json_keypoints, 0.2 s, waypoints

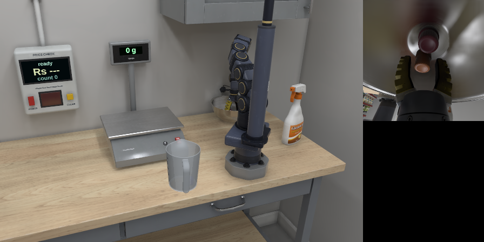R 183 -411 44, -6 14 -99, -66 -75 -7, 49. Camera -245 1134 721, 38 -82 -42, -91 -42 1
{"arm": {"points": [189.9, -427.1, 162.6, 206.0, -384.6, 46.2, 159.9, -436.4, 41.7]}}

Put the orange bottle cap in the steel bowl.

{"arm": {"points": [191.5, -430.3, 178.3, 204.8, -387.2, 62.0, 159.7, -437.8, 57.9]}}
